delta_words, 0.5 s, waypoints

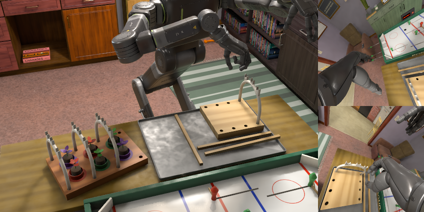R 278 706 1247, 6 100 -1, 99 -6 -14, 24, tips 15 27 124, 24 66 125, 7 66 125, -10 40 66, -21 39 59. L 473 553 1205, 0 100 1, -50 0 87, 96, tips 15 12 123, 21 -106 124, 4 -106 125, -13 -107 122, -28 -104 102. Base. Camera 979, -1 58 82, 100 2 0

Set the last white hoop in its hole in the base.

R right 77 down 44 away 32 ccw 22 close 1t500500500i500500500m500499500l500500500 L right 1 B500500500
